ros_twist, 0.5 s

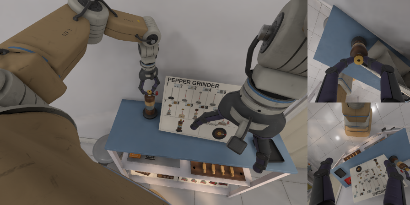R 283 30 406, 0 0 -100, 0 100 0, 126, tips 0 -74 146, 0 74 147. L 456 416 188, 0 0 -100, 93 -36 0, 19, tips 0 18 146, 0 -18 146. Base. Head 41 49. Camera 76 54 711, 49 43 -76, 66 -75 0

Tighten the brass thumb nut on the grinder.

right_twist: {linear: {x: 0.000, y: 0.000, z: 0.000}, angular: {x: 0.00, y: 0.00, z: 0.00}}
right_gripper: {position: 0.126}
right_thumb: {thumb_x: 0.000, thumb_y: 0.000, thumb_z: 0.000}
right_index: {index_x: 0.000, index_y: 0.000, index_z: 0.000}
left_twist: {linear: {x: 0.000, y: 0.000, z: 0.009}, angular: {x: 0.00, y: 0.00, z: 1.00}}
left_gripper: {position: 0.029}
left_thumb: {thumb_x: 0.000, thumb_y: 0.033, thumb_z: 0.009}
left_index: {index_x: 0.000, index_y: -0.041, index_z: 0.013}
cmd_vel: {linear: {x: 0.000, y: 0.000}, angular: {z: 0.000}}
head: {pan: 0.00, tilt: 0.00}
